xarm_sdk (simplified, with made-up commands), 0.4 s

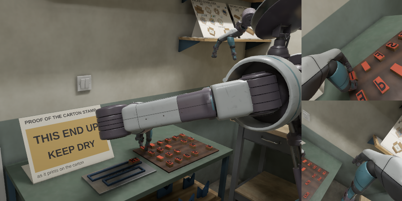R 562 -387 1368, 0 0 -100, 100 0 0, 119, tips 21 -14 152, 30 130 154, 6 130 155. L 721 84 858, 0 1 -100, -99 14 0, 21, tips 22 -29 153, 23 -86 155, 9 -54 93. Base. Camera -314 978 1500, 72 -65 -26, -66 -75 4
right.set_servo_cartesian([561.6, -386.8, 1368.0, 179.9, 0.0, 90.0])
right.set_gripper_position(850)
right.move_thumb(21.3, -13.6, 151.9)
right.move_index(29.9, 129.6, 153.6)
right.move_middle(5.7, 130.2, 154.5)
left.set_servo_cartesian([720.8, 83.9, 858.1, -180.0, 0.4, -98.0])
left.set_gripper_position(148)
left.move_thumb(21.7, -28.9, 153.3)
left.move_index(22.8, -85.9, 155.0)
left.move_middle(8.8, -54.2, 93.0)
base.move(0.0, 0.0, 0.0)

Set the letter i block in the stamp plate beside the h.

right.set_servo_cartesian([561.4, -386.7, 1368.3, 179.9, -0.1, 90.1])
left.set_servo_cartesian([721.4, 84.1, 855.1, -179.9, 0.3, -98.0])
left.set_gripper_position(14)
left.move_thumb(21.6, -32.6, 152.4)
left.move_index(23.1, -79.8, 154.2)
left.move_middle(8.0, -54.4, 93.0)
base.move(-0.1, -0.2, 0.0)
